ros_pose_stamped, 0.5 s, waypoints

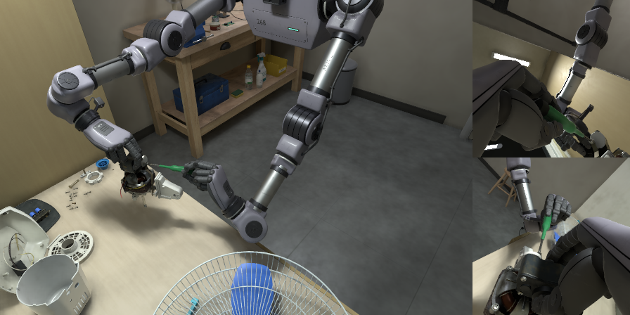R 630 -75 253, -5 19 -98, -32 93 19, 37, tips 15 13 124, 22 64 125, 5 67 125, -12 43 55, -28 40 51. L 548 65 244, 43 -90 8, 31 7 -95, 3, tips 14 -36 124, 21 -59 126, 5 -49 124, -12 -43 56, -28 -41 50. Base. Camera 889 581 797, -54 -53 -65, -67 74 -4
right_pose: {position: {x: 0.6300, y: -0.0747, z: 0.2532}, orientation: {x: 0.163, y: -0.982, z: -0.096, w: 0.009}}
right_gripper: {position: 0.0371}
right_thumb: {thumb_x: 0.0147, thumb_y: 0.0135, thumb_z: 0.1243}
right_index: {index_x: 0.0220, index_y: 0.0641, index_z: 0.1253}
right_middle: {middle_x: 0.0050, middle_y: 0.0670, middle_z: 0.1253}
right_ring: {ring_x: -0.0118, ring_y: 0.0429, ring_z: 0.0554}
right_little: {little_x: -0.0278, little_y: 0.0403, little_z: 0.0507}
left_pose: {position: {x: 0.5482, y: 0.0647, z: 0.2440}, orientation: {x: -0.042, y: 0.679, z: -0.681, w: 0.271}}
left_gripper: {position: 0.0031}
left_thumb: {thumb_x: 0.0144, thumb_y: -0.0360, thumb_z: 0.1236}
left_index: {index_x: 0.0215, index_y: -0.0592, index_z: 0.1264}
left_middle: {middle_x: 0.0050, middle_y: -0.0491, middle_z: 0.1241}
left_ring: {ring_x: -0.0118, ring_y: -0.0426, ring_z: 0.0558}
left_little: {little_x: -0.0279, little_y: -0.0407, little_z: 0.0505}
base: {forward: 0.0000, left: 0.0000, turn_left: 0.000}

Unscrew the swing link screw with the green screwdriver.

right_pose: {position: {x: 0.6308, y: -0.0719, z: 0.2561}, orientation: {x: 0.163, y: -0.982, z: -0.100, w: 0.008}}
right_gripper: {position: 0.0220}
right_thumb: {thumb_x: 0.0189, thumb_y: 0.0485, thumb_z: 0.1154}
right_index: {index_x: 0.0221, index_y: 0.0534, index_z: 0.1219}
right_middle: {middle_x: 0.0040, middle_y: 0.0539, middle_z: 0.1201}
right_ring: {ring_x: -0.0116, ring_y: 0.0422, ring_z: 0.0560}
right_little: {little_x: -0.0274, little_y: 0.0398, little_z: 0.0509}
left_pose: {position: {x: 0.5496, y: 0.0625, z: 0.2425}, orientation: {x: -0.280, y: 0.621, z: -0.729, w: 0.065}}
left_gripper: {position: 0.0000}
left_thumb: {thumb_x: 0.0246, thumb_y: -0.0616, thumb_z: 0.1123}
left_index: {index_x: 0.0195, index_y: -0.0339, index_z: 0.1143}
left_middle: {middle_x: 0.0050, middle_y: -0.0492, middle_z: 0.1242}
left_ring: {ring_x: -0.0116, ring_y: -0.0423, ring_z: 0.0561}
left_little: {little_x: -0.0276, little_y: -0.0404, little_z: 0.0504}
